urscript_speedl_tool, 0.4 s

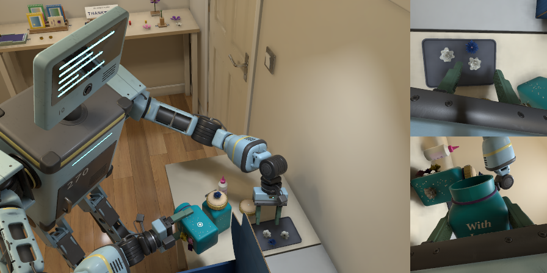R -45 977 714, 83 1 56, 1 -100 0, 80. L 225 1061 776, -3 94 -34, -100 -4 -2, 56. Base. Camera 1139, 0 65 76, 100 -1 0

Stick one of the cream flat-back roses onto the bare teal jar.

speedl(in_tool([0.000, 0.000, 0.000, 0.00, 0.00, 0.00]), a=5) # right
rq_move(93) # right
speedl(in_tool([-0.001, -0.008, 0.027, -0.04, -0.02, 0.18]), a=5) # left
rq_move(124) # left
set_base([0.000, 0.000, 0.000])
